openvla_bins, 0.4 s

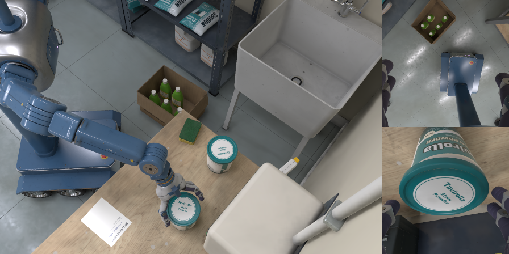R -23 258 1090, 34 72 61, 76 -59 28, 116, tips 0 -68 145, 12 66 146, -12 63 147. L -174 -577 1342, -3 48 88, 7 88 -48, 126, tips 0 75 145, 12 -74 147, -12 -74 147. Camera 1223, 3 -48 -88

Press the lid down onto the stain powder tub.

128 129 130 127 127 128 243 128 128 128 128 128 128 128 129 127 128 128 128 128 128 128 255 128 128 128 128 128 128 128 128 128
